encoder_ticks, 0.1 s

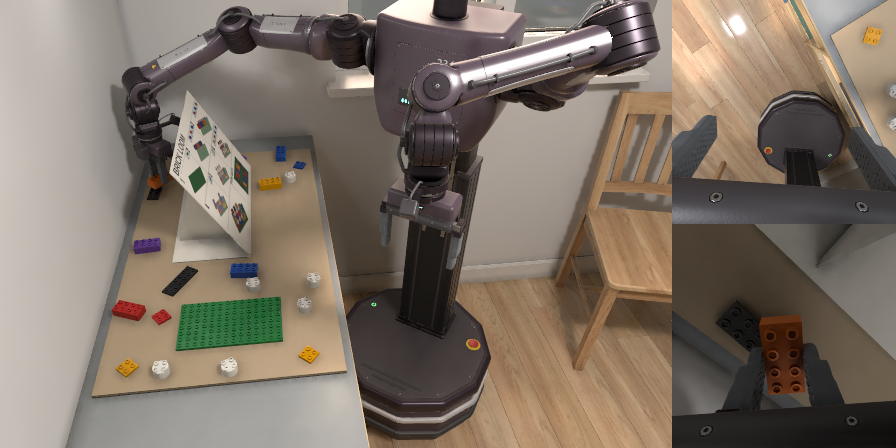R joints 70 87 -97 55 -66 15 68, 303 -711 866, 0 0 -100, 12 99 0, 31. L joints 131 26 -125 95 -72 35 154, 509 142 1114, 0 0 -100, 0 -100 0, 110. Torso joints 770. Base. Camera 1197 366 1730, -68 -38 -62, -49 87 0
2841,3037,942,2672,1296,2215,2823,31,3540,2339,629,3130,1225,2446,3796,110,770,0,0,2048

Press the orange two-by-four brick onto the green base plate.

2860,3009,959,2691,1271,2182,2752,0,3540,2339,629,3130,1225,2446,3797,110,770,0,0,2048
